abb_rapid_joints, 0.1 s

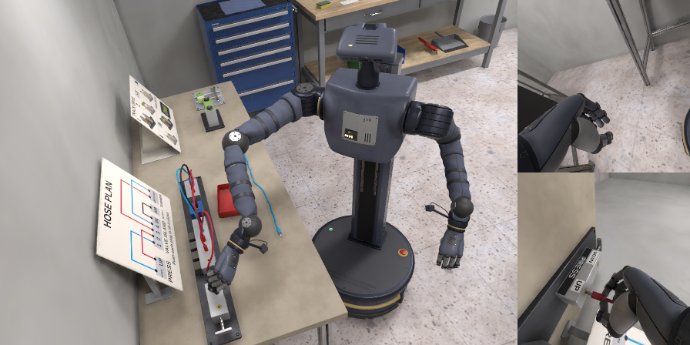R joints 87 27 -109 69 20 -51 26, 783 -245 935, 51 -70 -50, 81 59 0, 0, tips 16 36 106, 19 56 109, 7 45 62, -10 44 56, -22 42 51. L joints -51 5 27 120 44 -41 -31, 201 364 659, 0 0 -100, -100 -1 0, 15, tips 15 -32 124, 21 -62 125, 4 -62 126, -12 -63 122, -28 -65 109. Torso joints 673. Base. Camera 1201 335 1936, -61 -45 -66, -49 86 -13
T_ROB_R: MoveAbsJ [87.0,26.6,-109.0,68.8,19.9,-50.8,26.3], vmax, fine, tool0;
T_ROB_R: g_MoveTo 0.0;
T_ROB_R: Set_thumb [16.3,35.7,106.0];
T_ROB_R: Set_index [18.5,55.5,108.6];
T_ROB_R: Set_middle [6.6,45.3,62.1];
T_ROB_R: Set_ring [-10.0,43.7,55.6];
T_ROB_R: Set_little [-22.5,41.6,50.5];
T_ROB_L: MoveAbsJ [-51.4,5.4,27.1,120.1,44.0,-40.9,-31.2], vmax, fine, tool0;
T_ROB_L: g_MoveTo 15.1;
T_ROB_L: Set_thumb [15.1,-31.7,124.2];
T_ROB_L: Set_index [21.0,-61.8,125.5];
T_ROB_L: Set_middle [4.1,-61.8,125.6];
T_ROB_L: Set_ring [-12.5,-62.8,121.7];
T_ROB_L: Set_little [-27.7,-64.9,109.2];
Set_torso [672.7];
Set_base [0.0,0.0,0.0];

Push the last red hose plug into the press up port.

T_ROB_R: MoveAbsJ [86.9,26.6,-109.4,69.5,19.5,-51.2,27.2], vmax, fine, tool0;
T_ROB_R: Set_thumb [18.8,47.7,100.1];
T_ROB_R: Set_index [20.7,44.3,101.8];
T_ROB_R: Set_middle [6.6,45.3,62.2];
T_ROB_R: Set_ring [-10.0,43.8,55.6];
T_ROB_R: Set_little [-22.2,41.6,50.7];
T_ROB_L: MoveAbsJ [-51.3,5.4,27.0,119.9,43.9,-40.9,-31.3], vmax, fine, tool0;
T_ROB_L: g_MoveTo 15.2;
T_ROB_L: Set_thumb [15.4,-31.1,124.8];
T_ROB_L: Set_index [21.0,-61.7,125.5];
T_ROB_L: Set_middle [4.1,-61.9,125.7];
T_ROB_L: Set_ring [-12.5,-63.0,121.8];
T_ROB_L: Set_little [-27.7,-65.2,109.0];
Set_torso [673.6];
